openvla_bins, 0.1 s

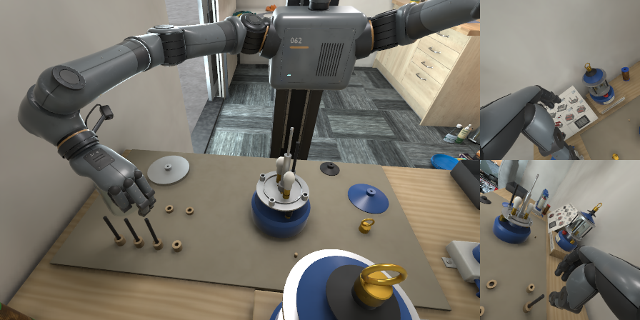R -209 86 482, 13 79 60, 84 24 -49, 31, tips 16 23 123, 26 70 125, 6 70 125, -13 40 67. L 323 -167 274, 2 75 67, 8 -67 74, 96, tips 17 13 122, 29 -106 123, 6 -107 125, -18 -107 121. Base. Camera 562, -2 -75 -66

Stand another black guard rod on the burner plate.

128 129 129 128 128 128 81 128 128 128 128 128 128 128 128 128 128 128 128 128 128 128 128 128 128 255 128 128 128 128 128 128 128 128 128 128 128 128 128 128 128
